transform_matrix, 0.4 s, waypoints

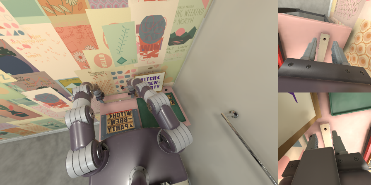R 586 -53 62, 5 0 -100, -100 0 -5, 42. L 582 262 62, 5 0 -100, 100 1 5, 42. Base. Head -12 54. Camera 16 -13 902, 57 -12 -82, -20 -98 0
right matrix: 0.001 -0.999 0.045 0.586 -1.000 -0.001 -0.001 -0.053 0.001 -0.045 -0.999 0.062; gripper: 0.042
left matrix: -0.006 0.999 0.049 0.582 1.000 0.006 0.004 0.262 0.003 0.049 -0.999 0.062; gripper: 0.042
base: 0.000 0.000 0.000
head: -0.202 0.950

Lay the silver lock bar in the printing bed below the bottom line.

right matrix: 0.001 -0.999 0.046 0.586 -1.000 -0.001 -0.001 -0.055 0.001 -0.046 -0.999 0.014
left matrix: -0.006 0.999 0.049 0.586 1.000 0.006 0.004 0.258 0.003 0.049 -0.999 0.013
